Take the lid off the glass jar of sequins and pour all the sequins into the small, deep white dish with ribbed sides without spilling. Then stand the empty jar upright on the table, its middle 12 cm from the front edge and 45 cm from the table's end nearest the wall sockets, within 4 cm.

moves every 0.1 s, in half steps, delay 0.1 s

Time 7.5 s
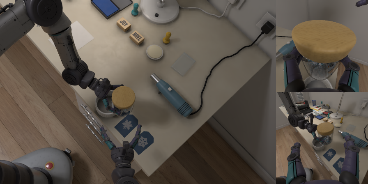C567 R510676288495536593600499506083t500450596i508549597m492549597e475640212 L512696313585526454452500412062t500537596i508464597m492463597e457636352

L489488462500518500500
L495494484500508500500
hold
hold
R499502503
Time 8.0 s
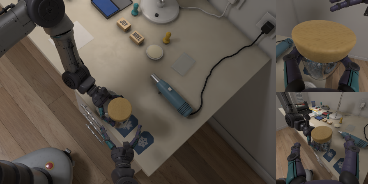C567 R510676289496534594600500505083t500450596i508549597m492549597e475641212 L510694305578526442440500420062t500537596i508464597m492463597e459634350

R497512523t500502500i500499500m500499500
R495520545497500499500t500508503i500494502m500494502
R495524557t500501500i500499500m500499500 L498500501
R495524557499500498500t500504501i500497501m500497501
R497520549t500511502i500492502m500492502
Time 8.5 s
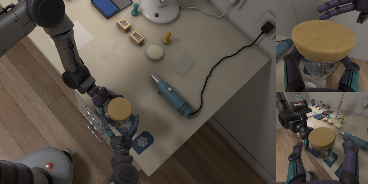C567 R509681298496535593600499505081t500454597i508546598m492546598e474644220 L509694305578526442440500420062t500537596i508464597m492463597e459634350

R497516537t500499500i500500499m500500499
R498508520t500505501i500495501m500495501
Rt500493497i500505498m500505498
R500500500
hold
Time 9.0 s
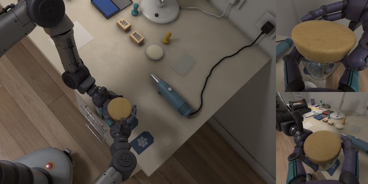C567 R509683305496535593600499505075t500457598i508543598m492543598e472649229 L509694305578526442440500420062t500537596i508464597m492463597e459634350

Rt500497499
Rt500503500i500499500m500499500
Rt500507500i500495500m500495500
Rt500506500
Rt500504500i500496500m500496500
Rt500502500i500496500m500496500
Ri500496500m500496500
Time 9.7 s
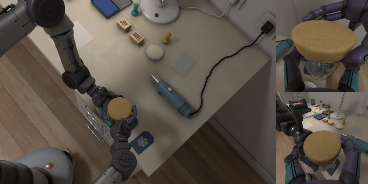C567 R509683305496535593600499505069t500460596i508540597m492540597e472649229 L509694305578526442440500420062t500537596i508464597m492463597e459634350

Rt500502500i500496500m500496500
Rt500503500i500496500m500496500
Rt500499500i500501500m500501500
Rt500512501i500491501m500491501
Rt500526499i500480500m500480500
Rt500535494i500472497m500471497
hold
R499496498t500535492i500472496m500471496
R499492498
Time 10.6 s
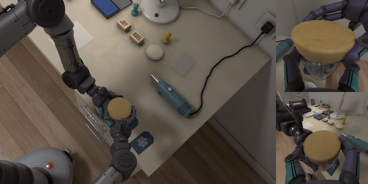C567 R509683305496535593600499505063t500463597i508537597m492537597e472649229 L509694305578526442440500420062t500537596i508464597m492463597e459634350

R500486500
R500484500
R498484501
R499484498
R505488485
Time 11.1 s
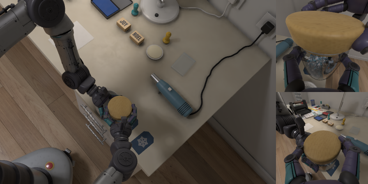C567 R509680305496535593600499505063t500463596i508537597m492537597e473646228 L509694305578526442440500420062t500537596i508464597m492463597e459634350

R510492470 L500498500502500499500
R516494457 L501500509511504491500
R523496453 L501502518521508485500
R529504464501500502500 L501504525528510481500
R532510479 L501504525527510479500
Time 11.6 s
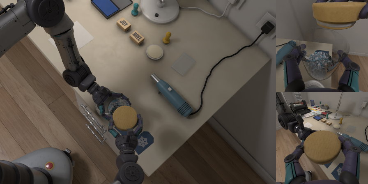C567 R514678296496535593600499505063t500463596i508537597m492537597e474645223 L510694307577526442438513423062t500537596i508464597m492463597e459634350

R520508490503500501500 L501504525527510479500
L501506525527510479500
L503504524527510479500
L503504524528510481500
L503504524527510479500
